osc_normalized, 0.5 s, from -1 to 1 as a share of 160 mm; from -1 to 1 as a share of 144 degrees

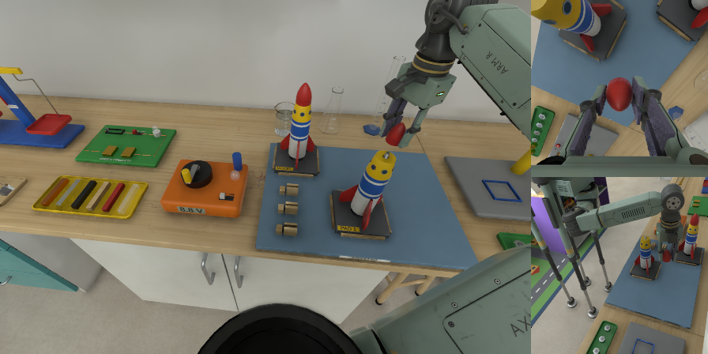R 727 -222 187, 0 0 -100, 85 52 0, 36. Base. Camera 234 11 539, 67 10 -74, 14 -99 0

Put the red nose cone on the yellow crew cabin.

[-0.411, 0.197, 0.384, 0.004, -0.001, 0.315, 0.51, 0.000, 0.000, 0.000]
